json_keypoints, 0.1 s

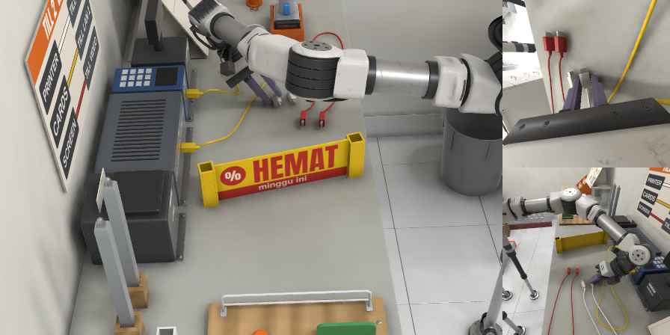R 701 -188 23, -58 11 -80, 80 28 -54, 19. Base. Camera 522 1118 1049, 13 -72 -69, -99 -13 -5
{"arm": {"points": [771.5, -201.2, 119.6, 685.8, -193.3, 33.7, 717.1, -182.3, 12.6]}, "base": [0.0, 0.0, 0.000]}

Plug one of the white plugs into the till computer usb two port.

{"arm": {"points": [767.5, -201.2, 117.9, 682.4, -192.8, 31.5, 713.3, -182.0, 10.8]}, "base": [-0.1, 0.0, 0.000]}
